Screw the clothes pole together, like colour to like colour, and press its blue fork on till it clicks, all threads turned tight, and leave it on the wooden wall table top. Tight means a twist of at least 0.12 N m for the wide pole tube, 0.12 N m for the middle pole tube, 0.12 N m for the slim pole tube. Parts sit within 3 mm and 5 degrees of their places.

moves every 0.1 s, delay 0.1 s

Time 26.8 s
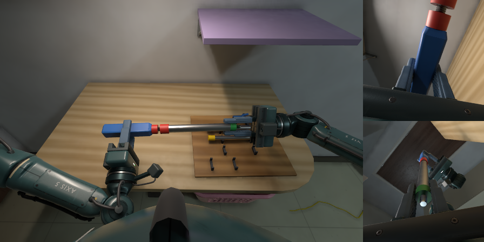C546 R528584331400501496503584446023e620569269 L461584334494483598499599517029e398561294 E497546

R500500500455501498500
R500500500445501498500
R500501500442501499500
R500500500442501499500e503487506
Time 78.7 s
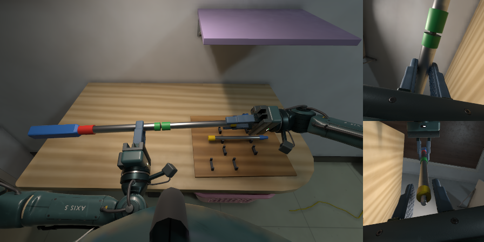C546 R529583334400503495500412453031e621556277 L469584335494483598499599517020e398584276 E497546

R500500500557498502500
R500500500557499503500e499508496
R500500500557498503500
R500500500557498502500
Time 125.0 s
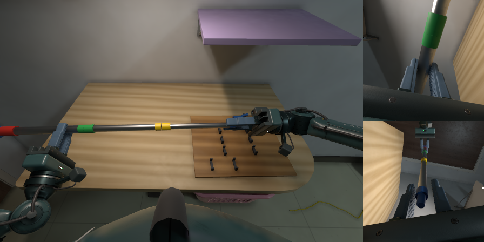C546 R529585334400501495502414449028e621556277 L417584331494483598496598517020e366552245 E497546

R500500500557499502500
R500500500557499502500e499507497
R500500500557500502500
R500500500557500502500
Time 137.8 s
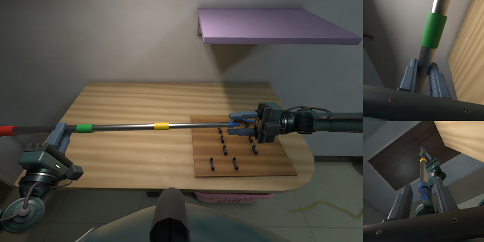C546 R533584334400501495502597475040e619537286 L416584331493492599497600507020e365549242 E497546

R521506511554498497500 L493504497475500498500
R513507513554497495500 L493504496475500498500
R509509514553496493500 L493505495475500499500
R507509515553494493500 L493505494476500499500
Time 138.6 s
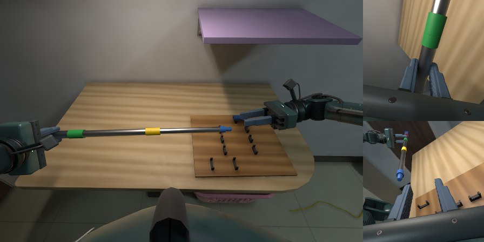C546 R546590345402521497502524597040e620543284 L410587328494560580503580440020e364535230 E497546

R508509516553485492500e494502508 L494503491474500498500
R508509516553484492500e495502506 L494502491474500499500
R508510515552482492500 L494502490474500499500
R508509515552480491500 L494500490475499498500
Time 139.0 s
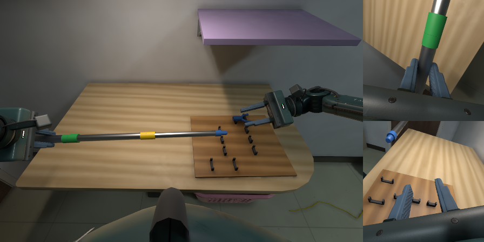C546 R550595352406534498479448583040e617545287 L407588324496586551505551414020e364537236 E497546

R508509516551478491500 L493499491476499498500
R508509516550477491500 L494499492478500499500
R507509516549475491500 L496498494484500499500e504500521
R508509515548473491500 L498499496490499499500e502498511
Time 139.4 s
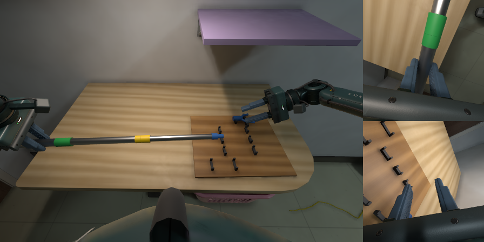C546 R553599359412547500454412514040e615548290 L404589320499598518506518402020e365540247 E497546

R508508515547472490500
R509509516546471490500 L500500499
R508511517545469489500
R507516519543467488500e483502516
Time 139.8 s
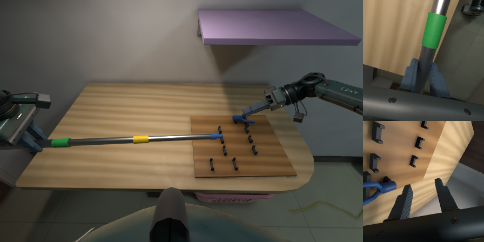C546 R557603366419558501455438436040e611550294 L404588319500600509506509401020e366540250 E497546

R505521522540466486500
R503523523534470485500
R501520518524478488500
R501513512514486492500
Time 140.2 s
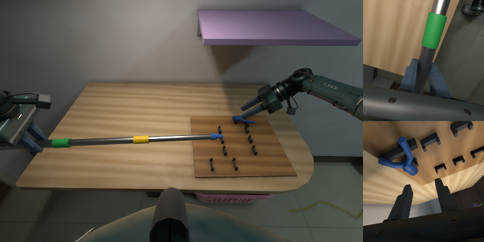C546 R559612375431572502490494401040e601552301 L404588319500600509506509401020e366540250 E497546

R501506506506494496500
hold
hold
R499501499500500500500
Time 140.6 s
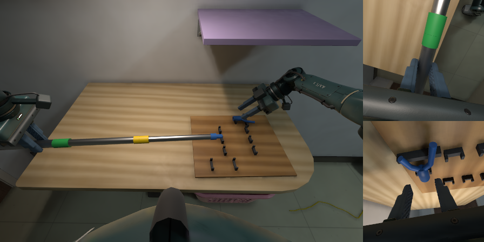C546 R559615378435576504503507400040e597553304 L404588319500600509506509401020e366540250 E497546

R498503499
R497507499
R496509499
R497512500
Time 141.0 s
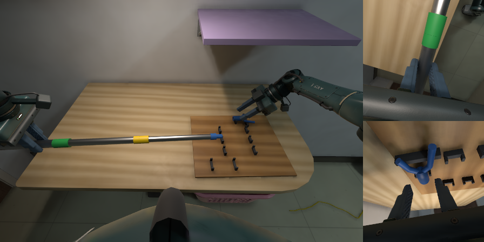C546 R558617378436576503503507400040e597554304 L404588319500600509506509401020e366540250 E497546

R499513501
R500510500
R500506500
hold
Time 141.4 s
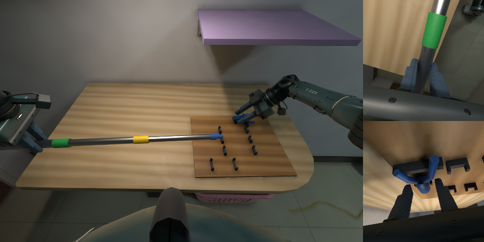C546 R557622378435576503503507400040e595556305 L404588319500600509506509401020e366540250 E497546

hold
hold
R500500500500500500460
hold
hold
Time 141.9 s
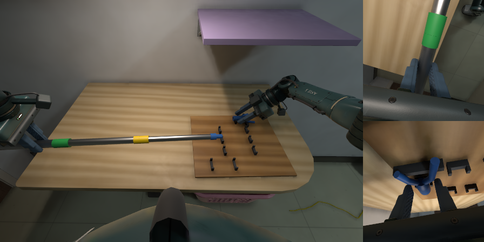C546 R557622378435576504503507400033e594557305 L404588319500600509506509401020e366540250 E497546

hold
hold
hold
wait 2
R500494499
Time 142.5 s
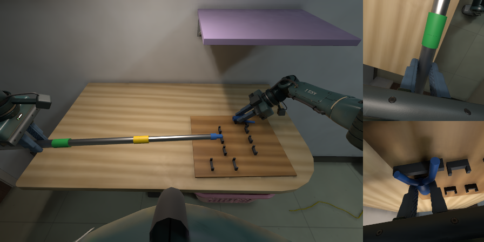C546 R557622378435576503503507400021e594557305 L404588319500600509506509401020e366540250 E497546

R500488495
R500483483500499500500
R497482469
R496485456500499500500
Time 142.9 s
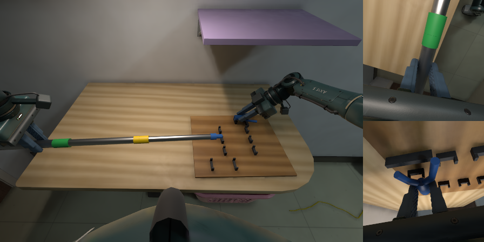C546 R557617373436577503503507400021e600554301 L404588319500600509506509401020e366540250 E497546

R495488448
R491484447500498500500e533484465
R486478450e526482469
R480468457499498500500
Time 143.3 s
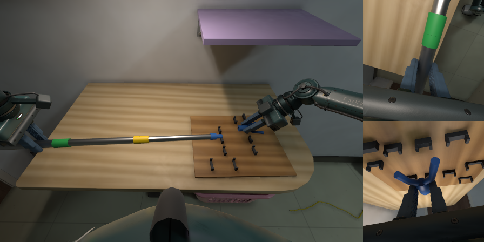C546 R554610352436577503505508400021e617547286 L404588319500600509506509401020e365540250 E497546

R476459462
R474456466
R474457469500498501500
R475465476
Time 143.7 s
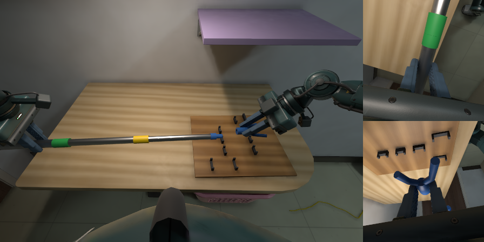C546 R544593335436577502506507400021e624540276 L404588319500600509506509401020e366540250 E497546

R477476484
R482487491499499500500
R489494497
R494498499
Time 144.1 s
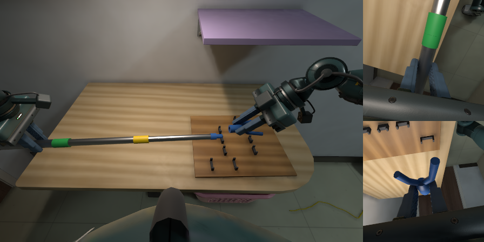C546 R536584329436577500508507401021e625538276 L404588319500600509506509401020e366540250 E497546

hold
R500500500
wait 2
R500502499
R499504497
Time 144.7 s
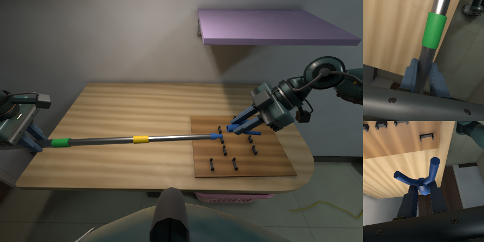C546 R535584329436577500508507401021e624538277 L404588319500600509506509401020e366540250 E497546

R498507495500501501500
R497509494
R497508494500501501500
R497506496
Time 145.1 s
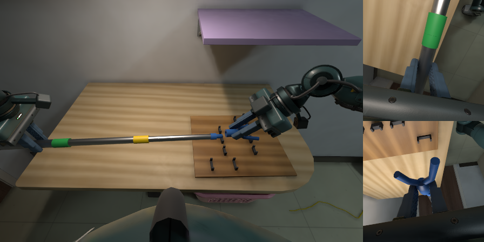C546 R534587327436576501507507400021e625538276 L404588319500600509506509401020e366540250 E497546

R499503498
hold
R500500500
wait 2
R499500500
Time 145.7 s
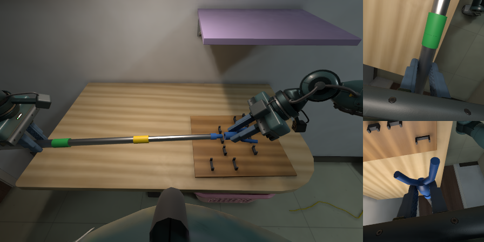C546 R533588326435576501506507400021e625539276 L404588319500600509506509401020e366540250 E497546

R497500499
R496500499
R495500499
R494500500
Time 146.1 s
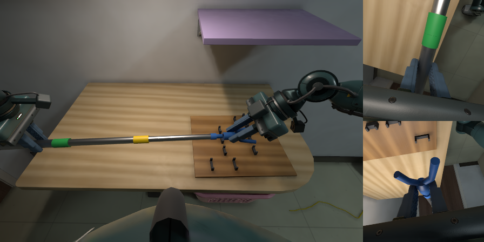C546 R532588326435576501506507400021e624539277 L404588319500600509506509401020e366540250 E497546

R494500500
R494500500e498498504
R494500499500500501500e498496504
R494500499
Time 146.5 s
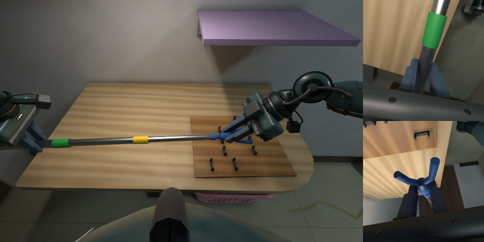C546 R529589326435576501506507400021e623539279 L403589319499600509506509401020e366540250 E497546

R493499499
R492499499
R492500499
R491499499
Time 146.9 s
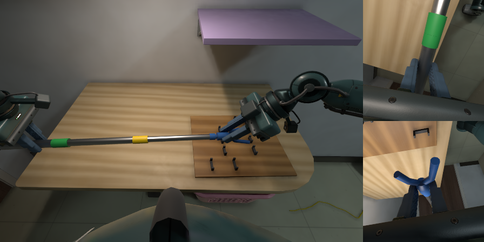C546 R527588326436576501506507400021e623538280 L403588319499600509507509401020e365540250 E497546

R500500500500500500500 L500499500
R502500499500500501500
L501499500500500500500
hold
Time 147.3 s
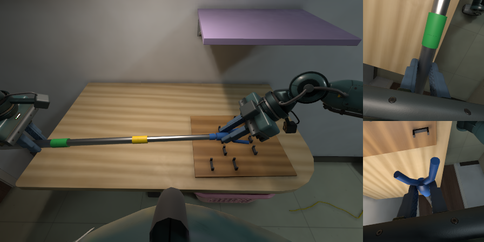C546 R527588326435576501506507400021e622538280 L403588319499600509506509401020e365540250 E497546

hold
hold
R500499500500500500513
hold
hold
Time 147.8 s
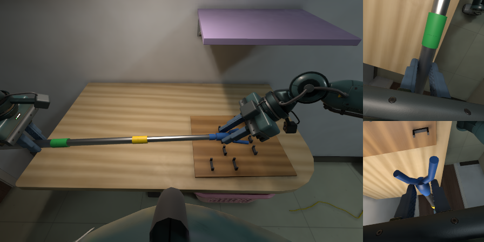C546 R527588326435576501506507400031e623538280 L403588319499600509507509401020e365540250 E497546

hold
hold
R500495500
R500487500
R502483500500500497500
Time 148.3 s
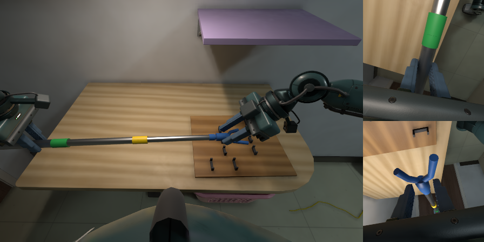C546 R527587326435576501506507400034e622538280 L403588319499600509506509401020e365540250 E497546

R504483500500500492466
R506490500499500486500
R509499500499500480500
R511504500499500477500
